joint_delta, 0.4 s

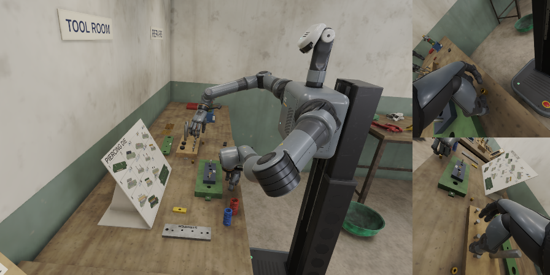R joints 44 90 -57 99 127 -53 -65, 520 -359 109, 0 0 -100, 36 93 0, 68, tips 17 5 123, 27 88 125, 6 89 125, -16 89 121. L joints 48 66 -84 137 68 -41 -24, 316 44 20, 1 2 -100, 21 98 2, 16, tips 17 -24 108, 26 -69 109, 6 -44 75, -13 -40 66. Torso joints 685. Base. Camera 385 976 633, 7 -92 -38, -99 -10 6

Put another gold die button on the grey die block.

R500500500500500500500501t500500501i500501500m500500500r500500500 L490488495482498513488499t499500500i500500499m500500500r500500500 B500500500
